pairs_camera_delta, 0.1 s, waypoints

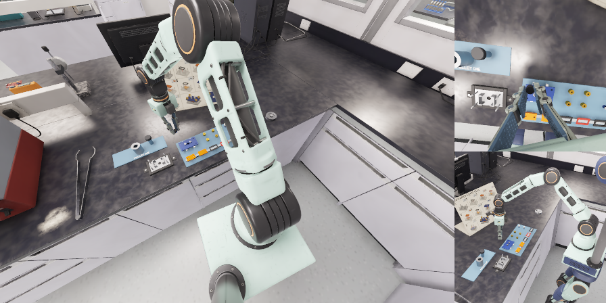R -265 -114 756, 0 56 83, 62 -65 44, 18. Base. Camera 1529, 0 -55 -83

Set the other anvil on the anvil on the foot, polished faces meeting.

position x=+76 y=-23 z=+15 rotation rx=+0.0 ry=+0.4 rz=-0.2 grip=-9 | base forward=+0 left=+0 turn_left=+0.0
